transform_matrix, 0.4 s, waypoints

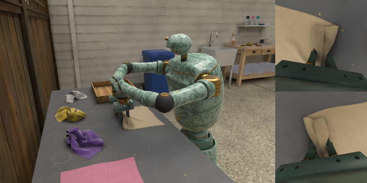R 556 -68 17, -7 1 -100, -100 0 7, 31. L 554 53 16, -7 0 -100, 100 -1 -7, 25. Base. Camera 821 1053 563, -31 -89 -33, -94 33 0
right matrix: 0.002 -0.997 -0.075 0.556 -1.000 -0.003 0.013 -0.068 -0.013 0.075 -0.997 0.017; gripper: 0.031
left matrix: 0.014 0.998 -0.068 0.554 1.000 -0.014 0.000 0.053 -0.001 -0.068 -0.998 0.016; gripper: 0.025
base: 0.000 0.000 0.000

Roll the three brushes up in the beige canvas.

right matrix: -0.001 -1.000 -0.024 0.555 -1.000 0.001 0.014 -0.068 -0.014 0.024 -1.000 0.018; gripper: 0.028
left matrix: 0.014 1.000 -0.027 0.553 1.000 -0.014 0.001 0.053 0.001 -0.027 -1.000 0.018; gripper: 0.022
